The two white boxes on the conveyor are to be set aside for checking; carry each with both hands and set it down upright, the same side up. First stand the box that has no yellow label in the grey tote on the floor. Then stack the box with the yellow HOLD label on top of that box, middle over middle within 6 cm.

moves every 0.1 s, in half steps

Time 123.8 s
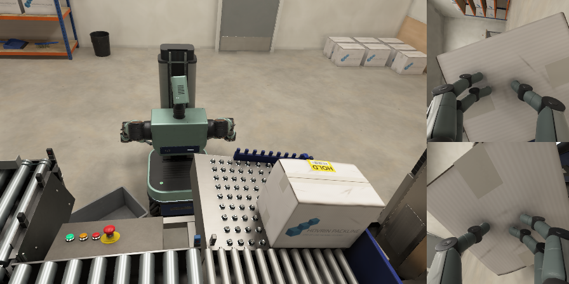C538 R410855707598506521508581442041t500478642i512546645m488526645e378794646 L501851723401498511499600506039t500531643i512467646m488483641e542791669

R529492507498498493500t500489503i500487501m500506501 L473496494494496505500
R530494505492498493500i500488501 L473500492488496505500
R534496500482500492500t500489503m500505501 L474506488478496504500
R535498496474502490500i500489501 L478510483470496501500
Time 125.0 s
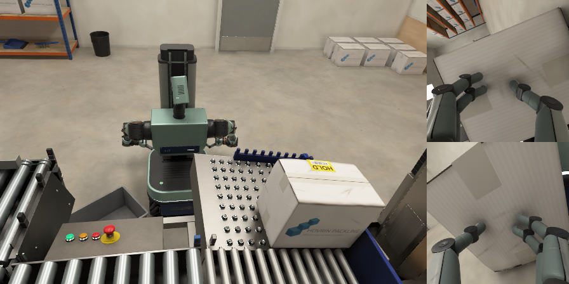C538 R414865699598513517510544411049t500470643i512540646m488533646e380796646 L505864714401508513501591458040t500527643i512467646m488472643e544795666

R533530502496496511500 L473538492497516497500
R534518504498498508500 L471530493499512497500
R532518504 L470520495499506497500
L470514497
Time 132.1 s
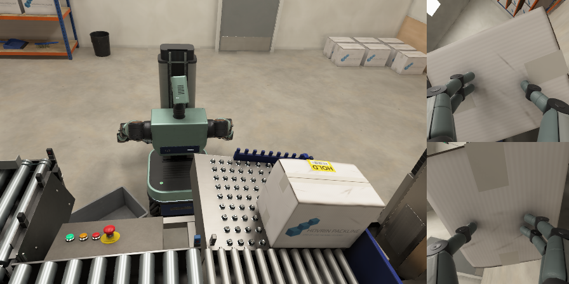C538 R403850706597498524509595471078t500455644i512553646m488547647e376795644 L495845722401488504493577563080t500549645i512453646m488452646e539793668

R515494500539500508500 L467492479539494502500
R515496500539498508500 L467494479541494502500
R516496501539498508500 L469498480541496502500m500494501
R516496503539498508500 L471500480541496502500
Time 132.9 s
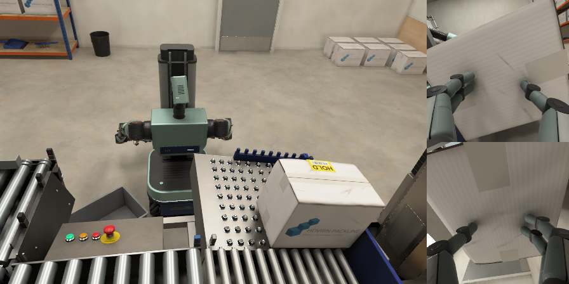C538 R401849705597496525497596527077t500456644i512554646m488547647e374795643 L493847717401492493491530595079t500548646i512453646m488450646e538792669

R521486513539498508500 L472494502540496500500m500496501
R521486513539498508500 L472492504542496500500t500497500m500497501
R522486515539498508500 L473492506540496500500
R523488513539498508500 L474494509540496498500m500498501
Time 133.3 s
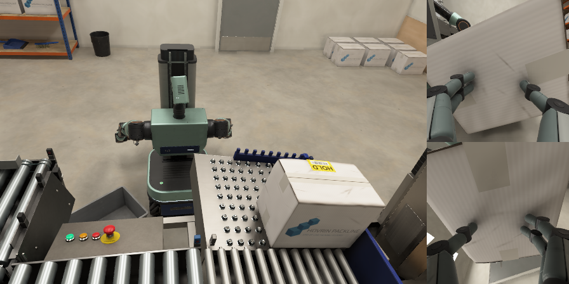C538 R400847707597495525491585552077t500456644i512554646m488547647e374794644 L493847718400498490490502600079t500547645i512453646m488450647e538793669

R526490512539500508500 L476496509540496498500t500498500m500499501
R526490512539500510500 L478498510541496496500t500499501
R527490513539500510500 L481502509541496496500t500500501i500500501m500500501
R531492514536502511500 L482502509541496496500m500501500
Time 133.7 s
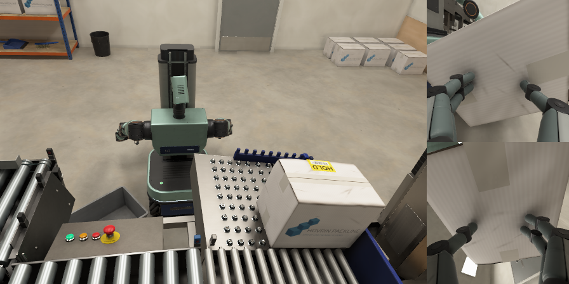C538 R401846707597496524485566573077t500456644i512554646m488547647e374795644 L493849721401505490489474596080t500548645i512453646m488449648e538794668

R535498509538504512500 L486510504541498496500m500503499
R537498509538504512500 L487510502540500498500i500500501m500497499
R540504506538506512500 L490512497540500500500t500496500i500503501m500500499
R545508504538508514500 L493514496540502500500t500495500i500504501m500501500
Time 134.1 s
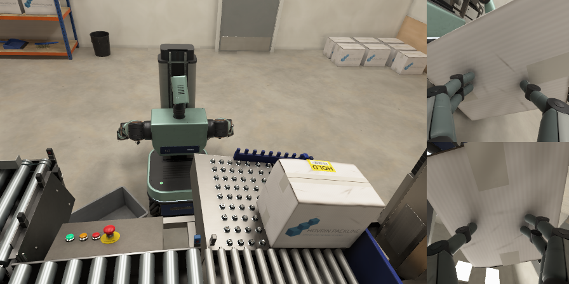C538 R404848707598500519482543589078t500455644i512553646m488547647e376795644 L496852722401509494490448585079t500547645i512452646m488449647e539794668

R549514498538508514500 L499516491540502500500t500496500m500502500
R549518496538508512500 L502514488542500500500t500498500i500504501
R550526493539506510500 L501516484542498500500t500500501
R550532488539504510500 L501516484542498499500t500501501i500504501
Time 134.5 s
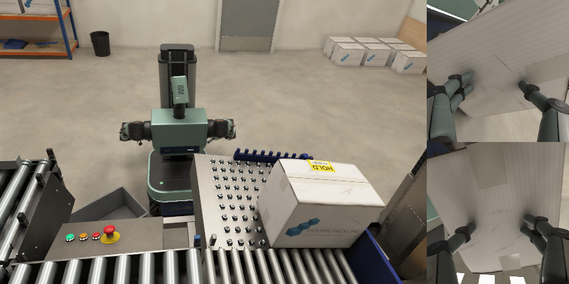C538 R409854705598506516483515597078t500453645i512551646m488547646e378795645 L501856719401510499492426567077t500544645i512450646m488451647e542793668

R553534485539502510500 L504518480540498498500t500502501m500499500
R555536486537502509500 L507518477540498498500t500503501i500504501
R554534488531502510500 L506522475534500498500
R551532491524502510500 L503524476528502498500
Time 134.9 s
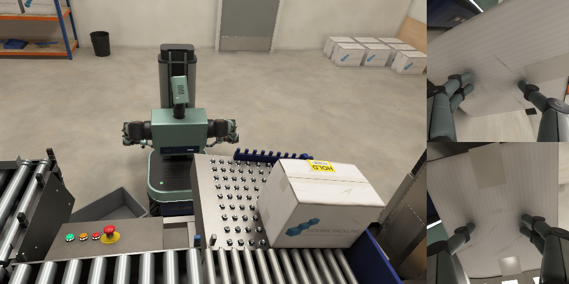C538 R415863701598510518483490598077t500452645i512548647m488546645e380795646 L508861715401511504492411546077t500543645i512449646m488450647e545793667

R545526495518502510500 L498522480520504498500t500504501m500499500
R538516499508502507500 L490518486511504497500
R533504502503502503500 L483508493
R529498503 Lt500505501i500505501
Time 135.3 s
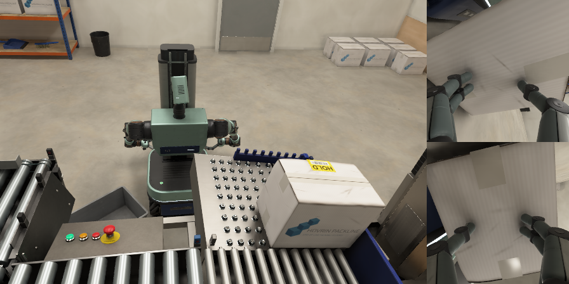C538 R418867700597514518484484597077t500452645i512547647m488546645e382796646 L510865713401512508492409540077t500543645i512448646m488449647e547794665

hold
hold
R525496506 L477498499
R528498505502502501500 L478502497503500499500
R529502503501502503500 L480506496503502499500
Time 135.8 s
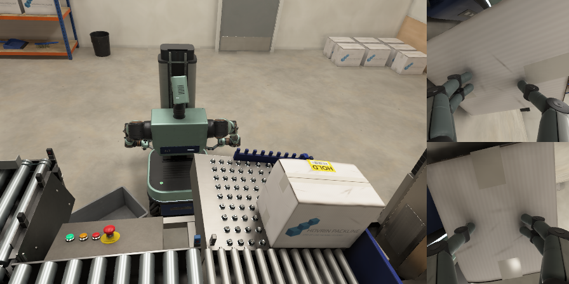C538 R418868700597514518484484597077t500452645i512547647m488546645e382796646 L511866712401512509492409540077t500543645i512448646m488449647e547794665

R530504503501502503500 L482508497503502497500
R533508502501500503500 L482512497501502496500
R531506501501500504500 L482512497501504496500
R530504503 L481510494501502496500
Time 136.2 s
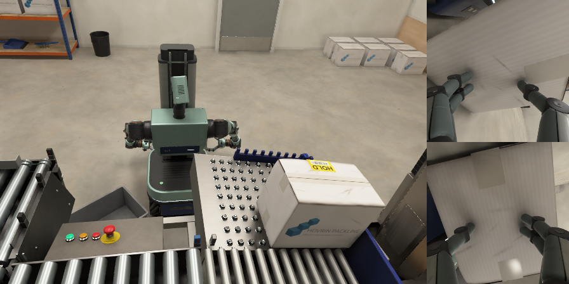C538 R419871700597517519484484597078t500452645i512547647m488546645e383796647 L512869712402514512492409540077t500543645i512448646m488449647e548795665

R530502503501502503500 L480506496501502496500
R529504501 L478506497
R529500503500502500500 L477504499
R529498503500502500500 Lt500501501i500503501m500501500
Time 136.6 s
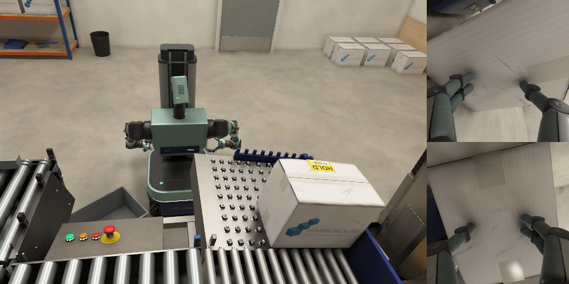C538 R420872699596519519484484597077t500453645i512547647m488547645e383796646 L512870711402516514490409540079t500547645i512452646m488449647e548794665

L477502499t500498500i500503501m500502500
hold
hold
R520498502 L485500500t500499501i500502501m500499500
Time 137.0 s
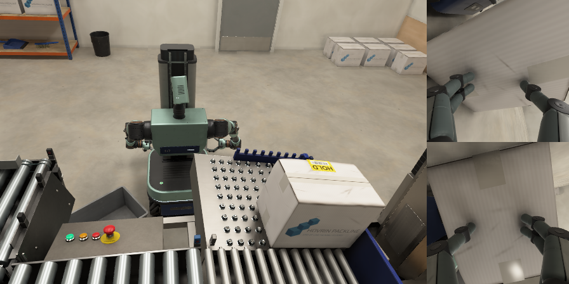C538 R420872700596519520484483597077t500453645i512547647m488547645e383796647 L513870711402516514490409540078t500547645i512453646m488451647e548795665

R514498502 L497498501i500501501
R508498502 L516498503t500500501
R502498501 L537498503498502499500
R500498500 L558498497487508500500
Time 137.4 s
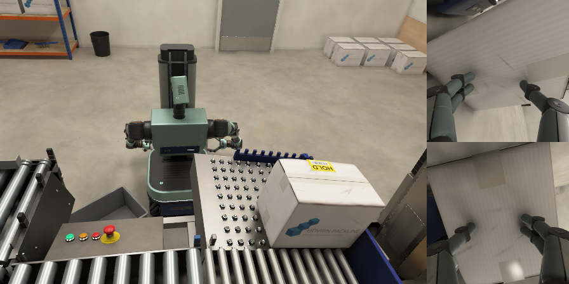C538 R420872700596519519484483597077t500452645i512547647m488547646e383797646 L516870712402516513490409540078t500547646i512453646m488450647e549797662

L568496490479512502500t500502500i500499500m500502500
L570496484474516502500
L543496488482510503500
L518496495
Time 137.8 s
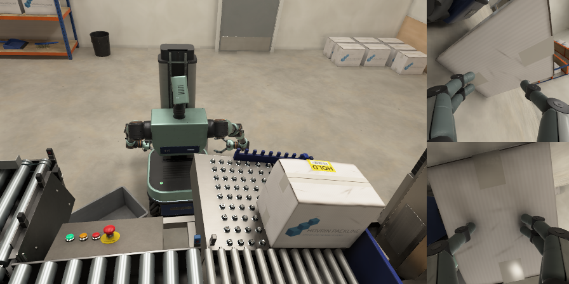C538 R420872700596519519484483597077t500452645i512547647m488547646e383797646 L529870709403517520496416555079t500549646i512453646m488451647e556797660

Lm500501500
hold
L505498497498502499500t500503500i500497500m500498500
R506496500500504500500t500499501 L521496494491504501500
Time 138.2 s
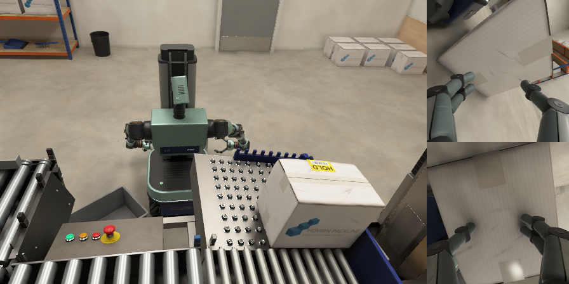C538 R420872700596519519484483597077t500452645i512547647m488547646e383797646 L530870709403517520497417555080t500549646i512452646m488452647e556797659

R513496500499506502500 L541494490484508503500
R524496503t500499500m500501501 L558494482476514503500
R536496507 L567492479472516504500
R551496510502504501500 L570490476471518506500
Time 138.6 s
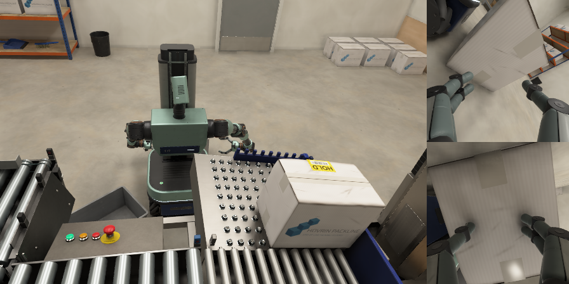C538 R423872701597519517486484598080t500451646i512547647m488549646e385797647 L541869706405518525504427568084t500551646i512450646m488450647e562795657

R561496513501506503500 L569490473470518508500
R565498514499506504500m500498501 L567486473472518508500
R566498516499506504500m500497501 L568486471472518508500
R566496518501506504500 L564484470472518508500
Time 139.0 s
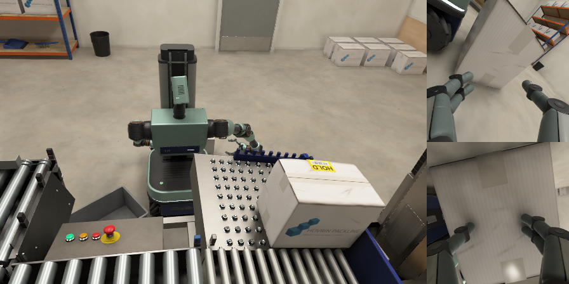C538 R434872704597521515488484598080t500451645i512547647m488550647e391795650 L556867701408519534518443580084t500551646i512450646m488450647e569792654

R567496519500506506500m500496501 L564484470472518510500
R567496519500504506500 L565482468474520511500
R567496514501504504500m500497500 L561482467474520511500
R568496511m500497500 L561480465474520511500
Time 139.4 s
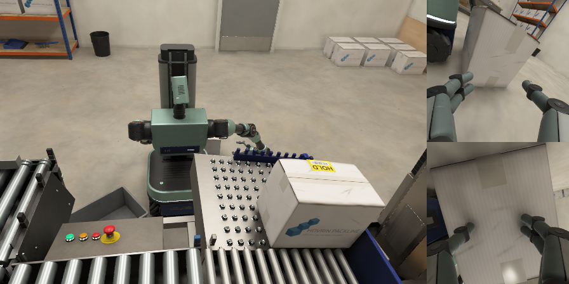C538 R447872707596524513491483598079t500451645i512547647m488548647e398795651 L570864694412520543534463586084t500551646i512450646m488450647e577788650

R563498505499502502500 L557480465475518513500
R557498499500502500500 L555480465477518514500
R548498494501500498500t500501501 L551480465477518512500
R536500492501500496500 L541482469482516511500
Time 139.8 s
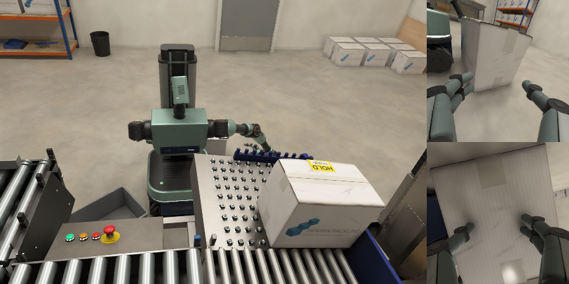C538 R458872708596525512492483598079t500451645i512547647m488547647e403794653 L582860686417521552549483586084t500551646i512450646m488450647e583785646

R527500494m500499501 L527486481489510509500
R516498497501500498500t500501500 L513492492494504505500
R507498498m500499500 L503496497
Rm500499500
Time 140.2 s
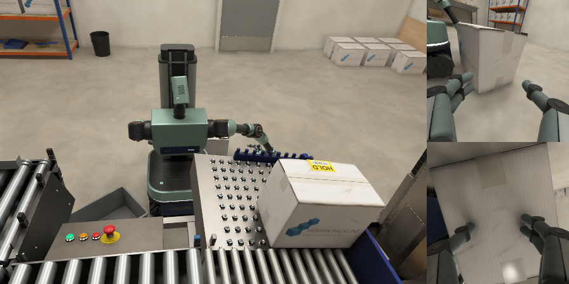C538 R461872707596523513491483598078t500451646i512547647m488547647e405794652 L586858684418520554553490584084t500551646i512450646m488450647e585784644

Rm500500499
R497498497t500498500i500503500m500503500 Lt500493500i500506500m500505500
R478498497499500497500t500497500 Lt500487500i500512500m500512500
R457494497495498494500m500503500 L500498500498500499500i500512500
R450486493485494487500 L499498502495502503500i500511500m500511500
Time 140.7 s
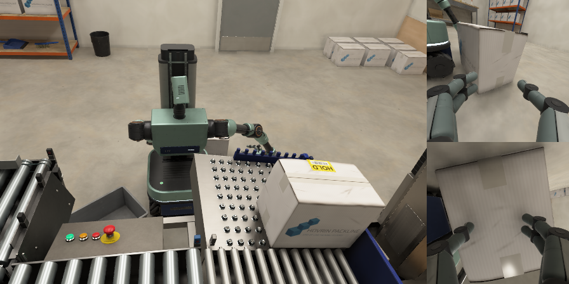C538 R456871707597522513490485598083t500449646i512550647m488549647e402795652 L586858684418521554553490584065t500541646i512459646m488459647e585784644

R451476489477492480500 L497498501492502504500t500496500i500505500m500505500
R447474488472490477500 L497500501492502506500t500496500i500504500m500504500
R447472488472490475500 L499498504492504506500t500495499i500504500m500504500
R443470487472492475500 L499498504490504505500t500499500i500501500m500501500
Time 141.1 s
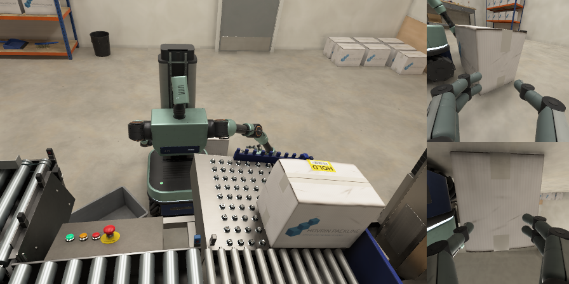C538 R445866705598509517483506598084t500449646i512550647m488550647e396795651 L585859685419521555555497583054t500536646i512465646m488465647e584784644

R439468487472494475500 L499498504487504507500t500499500m500501500
R433466487472496475500 L499500504487504508500
R429466484470498476500 L497502503487504508500
R424466481469502480500 L496500505484504510500
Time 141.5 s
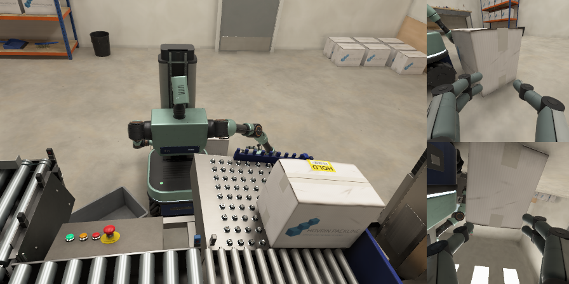C538 R431859702598495520482530594084t500449646i512550647m488550647e388795649 L585859685419521555557508581053t500535646i512466646m488465647e584784645

R419470479466502481500 L496500505479506512500
R413476475466502483500 L498502506477508514500
R409482470466502487500 L498502508474508515500
R406488466465500491500 L497502510474508517500
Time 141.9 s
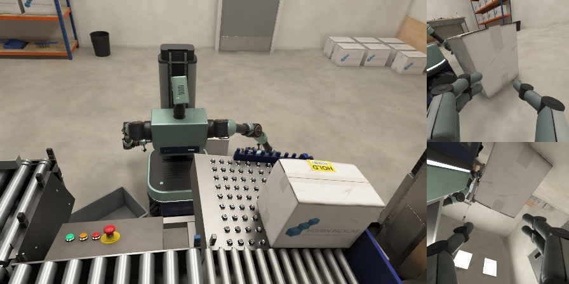C538 R413854697597489521488554583084t500449646i512550647m488550647e379795646 L584860687420522555560528575053t500535646i512465646m488465647e584784645

R403494461464500493500 L495502509471510518500
R409502457465498498500 L496502507469510518500
R415508450468496501500 L497502510469510518500
R417510443470496501500 L497502510469510520500
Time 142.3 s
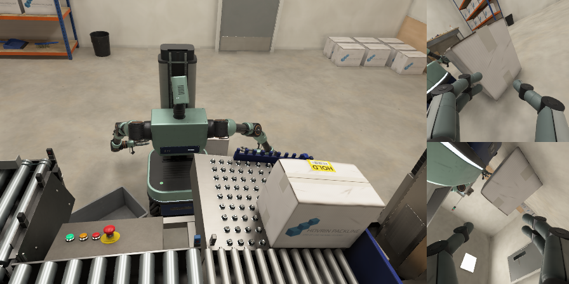C538 R393854688597493525488574566084t500449646i512550647m488550647e368793641 L584861689421524556559552562053t500535646i512465646m488465647e583784646

R425512437472498502500 L495502509471510520500
R430514430476498503500 L495504509471510520500
R436516423478496504500 L495504509469510518500
R442516417480496504500 L497504510469510518500
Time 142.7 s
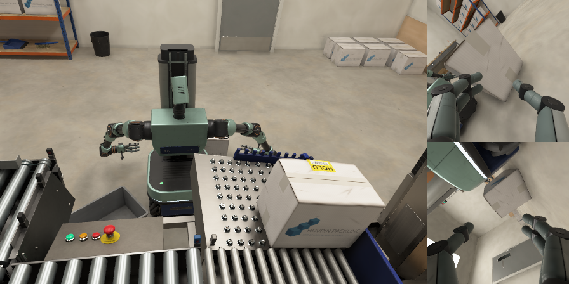C538 R377858673596500529485585550084t500449646i512550647m488550647e358791635 L583862691421525556554572544053t500535646i512465646m488465647e582784647

R446514416482496505500 L497502510471510518500
R459512431486498504500 L496502507478508516500
R474508454491498503500 L498500506486506510500
R489502476 L499500502492502506500
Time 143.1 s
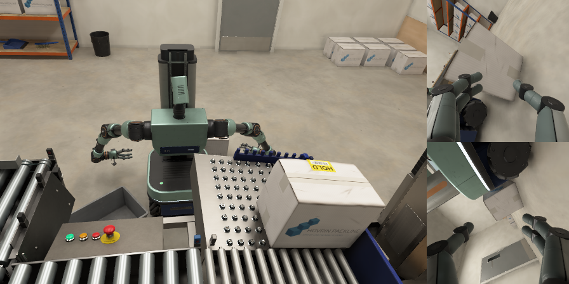C538 R368861659595506531481590540084t500449646i512550647m488550647e352789629 L582863693422525557547584527053t500535646i512465646m488465647e582784647

R497498495
hold
hold
R500498500 L500496500
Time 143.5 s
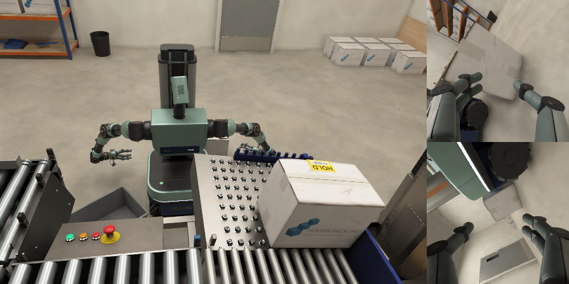C538 R368860658595507531481590540084t500449646i512550647m488550647e351788629 L582863693421525556546585526053t500535646i512465646m488465647e582785647

R500492500e501496498 L500490500e502488501
R500482500e501484498 L501480498e502480501
R500470500e501474498 L500470500e500470500
R500460500e500462500 L500460500e500460500
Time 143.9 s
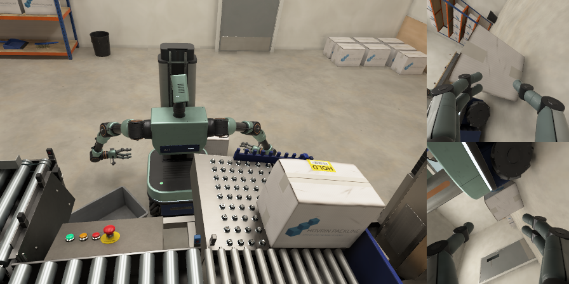C538 R368857658595507531481590540084t500449646i512550647m488550647e351785629 L582859693421525557546585526053t500535646i512465646m488465647e582781648

R500450500e497450501 L500450500e503448503
R501448498e495446503 L500448500e506442502
R500450500e497450501 L500450500e504448501
R500458500e500460500 L500458500500500500500e500458500
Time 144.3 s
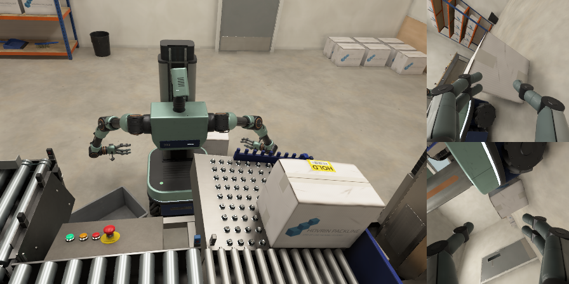C538 R368846658595507531481590540084t500449646i512550647m488550647e350774629 L582849693422525557546585526053t500535646i512465646m488465647e583769648

R500458500e500462500 L500458500e500458500
R501456498e500458500 L500456500e502456501
R501458498e501462498 L501458498e500460500
R500458500e503460499 L499456497e500458500
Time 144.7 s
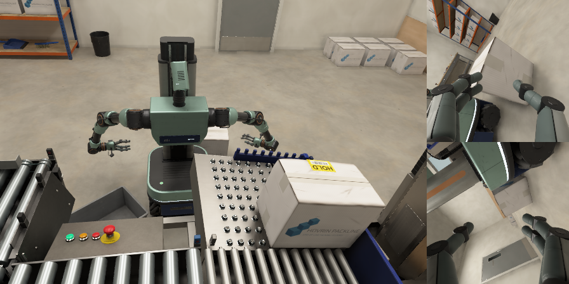C538 R368838658595507531481590540084t500449646i512550647m488550647e350765629 L582840693422526557547585526053t500535646i512465646m488465647e583761648

R500456500e502460501 L498456499e500456500
R500458500e503462499 L500458500e498460499
R499456497e500458500 L500456500e500458500
R501458498e500460500 L500456500e500458500
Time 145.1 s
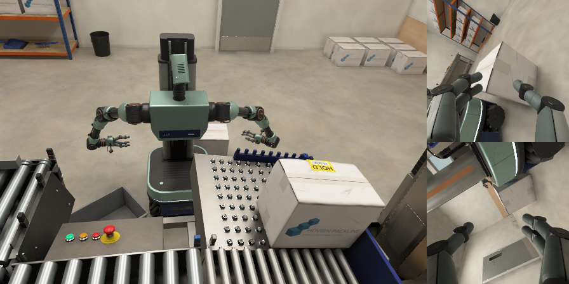C538 R368828658595507531481590540084t500449646i512550647m488550647e350756629 L582831693422526557546585526053t500535646i512465646m488465647e583751648

R500458500e500460500 L500458500e500460500
R500460500e502464501 L501460498e498462499
R500454500e500456500 L500454500e500454500
R501458498e500460500 L498456499e500458500
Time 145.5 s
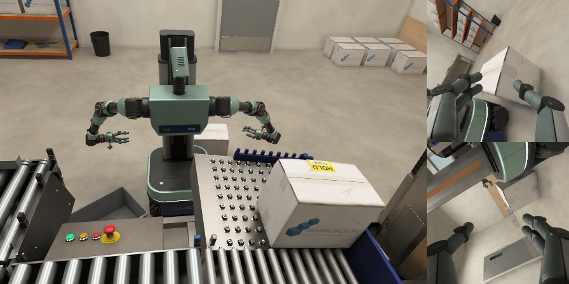C538 R368820658595507531481590540084t500449646i512550647m488550647e350747629 L582822693422526557546585526053t500535646i512465646m488465647e583743648

R500456500e500458500 L500456500e500456500
R501460498e503464499 L501460498e498462499
R500464500e505468497 L501464498e496468499
R500472500e508480494 L498472499e492480498
